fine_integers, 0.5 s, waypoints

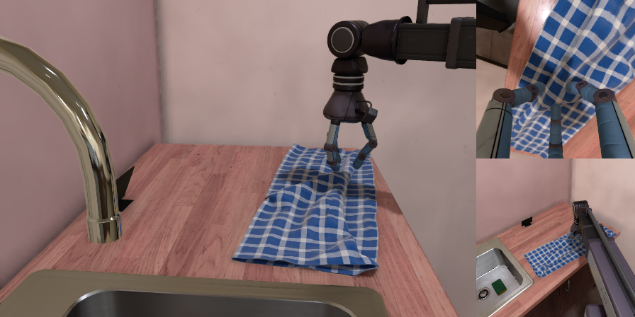R 132 -572 75, 0 0 -100, 56 -83 0, 37, tips 0 -27 147, 23 13 147, -23 13 147. Camera 896 -37 369, -63 -71 -30, -75 66 -1
13203,-57153,7512,-30028,-9198,46,3719,0,-2685,14651,2311,1293,14676,-2281,1338,14685

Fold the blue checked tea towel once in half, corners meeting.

13185,-57160,3798,-30029,-9195,46,3763,0,-2681,14656,2350,1302,14687,-2320,1347,14697
